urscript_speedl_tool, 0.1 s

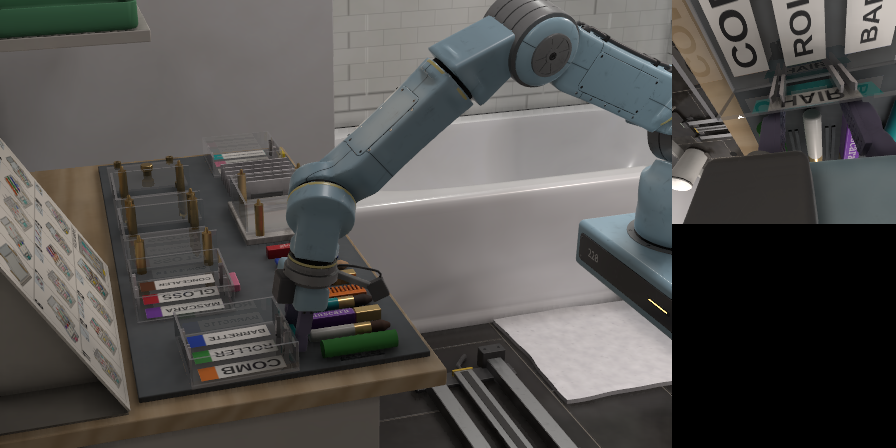R -55 637 1111, -17 98 -5, -30 0 95, 43. Base. Camera 665, 0 39 92, 100 1 0

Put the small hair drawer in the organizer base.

speedl(in_tool([0.002, 0.019, -0.106, 0.00, 0.00, 0.00]), a=5)
rq_move(136)
set_base([0.000, 0.000, 0.00])
